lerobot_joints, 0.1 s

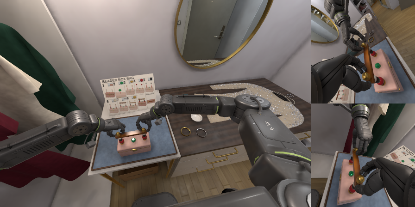R joints 75 40 -92 110 82 -44 16, 435 -4 1054, -24 14 -96, 52 85 0, 30, tips 12 18 104, 20 61 105, 6 61 105, -8 34 56, -18 33 50. L joints 62 60 -76 124 71 -51 -6, 432 131 1054, 8 3 -100, -39 92 0, 30, tips 12 -18 104, 20 -61 105, 5 -60 105, -8 -34 55, -18 -33 49. Torso joints 867. Base. Camera 134 -14 1540, 70 -12 -71, -17 -98 0
{"right_j1.pos": 75.4, "right_j2.pos": 39.6, "right_j3.pos": -91.8, "right_j4.pos": 110.5, "right_j5.pos": 81.5, "right_j6.pos": -44.3, "right_j7.pos": 15.8, "right_grip.pos": 37, "right_thumb_x.pos": 12.3, "right_thumb_y.pos": 18.1, "right_thumb_z.pos": 104.2, "right_index_x.pos": 19.9, "right_index_y.pos": 60.5, "right_index_z.pos": 105.1, "right_middle_x.pos": 5.6, "right_middle_y.pos": 60.8, "right_middle_z.pos": 105.2, "right_ring_x.pos": -8.1, "right_ring_y.pos": 33.8, "right_ring_z.pos": 55.6, "right_little_x.pos": -18.2, "right_little_y.pos": 32.7, "right_little_z.pos": 50.2, "left_j1.pos": 61.5, "left_j2.pos": 60.3, "left_j3.pos": -76.1, "left_j4.pos": 124.0, "left_j5.pos": 70.9, "left_j6.pos": -51.3, "left_j7.pos": -5.6, "left_grip.pos": 37, "left_thumb_x.pos": 12.4, "left_thumb_y.pos": -18.2, "left_thumb_z.pos": 104.2, "left_index_x.pos": 20.2, "left_index_y.pos": -60.8, "left_index_z.pos": 105.5, "left_middle_x.pos": 5.4, "left_middle_y.pos": -60.4, "left_middle_z.pos": 105.2, "left_ring_x.pos": -8.2, "left_ring_y.pos": -34.1, "left_ring_z.pos": 55.4, "left_little_x.pos": -17.8, "left_little_y.pos": -33.0, "left_little_z.pos": 49.2, "t1.pos": 866.6, "forward.pos": 0.0, "left.pos": 0.0, "turn_left.pos": 0.0}

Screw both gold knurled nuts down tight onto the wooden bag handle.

{"right_j1.pos": 74.3, "right_j2.pos": 36.1, "right_j3.pos": -89.0, "right_j4.pos": 102.0, "right_j5.pos": 99.9, "right_j6.pos": -50.8, "right_j7.pos": -12.1, "right_grip.pos": 37, "right_thumb_x.pos": 12.1, "right_thumb_y.pos": 17.8, "right_thumb_z.pos": 104.3, "right_index_x.pos": 19.8, "right_index_y.pos": 60.0, "right_index_z.pos": 105.1, "right_middle_x.pos": 5.7, "right_middle_y.pos": 60.9, "right_middle_z.pos": 105.1, "right_ring_x.pos": -8.1, "right_ring_y.pos": 33.8, "right_ring_z.pos": 55.0, "right_little_x.pos": -18.0, "right_little_y.pos": 32.8, "right_little_z.pos": 50.3, "left_j1.pos": 58.7, "left_j2.pos": 59.7, "left_j3.pos": -74.6, "left_j4.pos": 129.2, "left_j5.pos": 53.5, "left_j6.pos": -56.8, "left_j7.pos": 21.0, "left_grip.pos": 37, "left_thumb_x.pos": 12.5, "left_thumb_y.pos": -18.1, "left_thumb_z.pos": 104.2, "left_index_x.pos": 20.2, "left_index_y.pos": -60.9, "left_index_z.pos": 105.5, "left_middle_x.pos": 5.4, "left_middle_y.pos": -60.4, "left_middle_z.pos": 105.2, "left_ring_x.pos": -8.2, "left_ring_y.pos": -34.1, "left_ring_z.pos": 55.5, "left_little_x.pos": -17.3, "left_little_y.pos": -33.0, "left_little_z.pos": 49.4, "t1.pos": 866.6, "forward.pos": 0.0, "left.pos": 0.1, "turn_left.pos": 0.0}
